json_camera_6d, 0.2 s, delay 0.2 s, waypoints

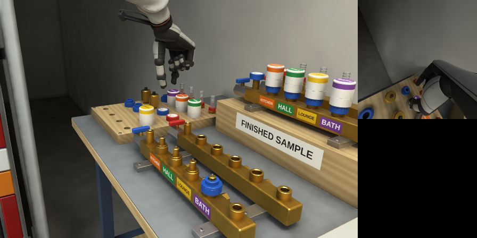R -33 -129 1041, -2 95 32, 49 -27 83, 27, tips 21 33 176, 22 100 178, 9 62 105, -14 57 94, -30 56 85. Base. Camera 1202, 2 -94 -34
{"arm": {"position": [-0.033, -0.129, 1.041], "rotation": [-0.874, -0.174, 0.454, 0.486, -0.274, 0.830], "gripper": 0.027, "thumb": [0.021, 0.033, 0.176], "index": [0.022, 0.100, 0.178], "middle": [0.009, 0.062, 0.105], "ring": [-0.014, 0.057, 0.094], "little": [-0.030, 0.056, 0.085]}, "base": [0.000, 0.000, 0.000]}

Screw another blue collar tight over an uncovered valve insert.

{"arm": {"position": [-0.036, -0.111, 1.070], "rotation": [-0.901, -0.164, 0.402, 0.434, -0.293, 0.852], "gripper": 0.026, "thumb": [0.020, 0.033, 0.177], "index": [0.022, 0.100, 0.178], "middle": [0.009, 0.062, 0.105], "ring": [-0.014, 0.058, 0.093], "little": [-0.030, 0.056, 0.085]}, "base": [0.000, 0.000, 0.001]}
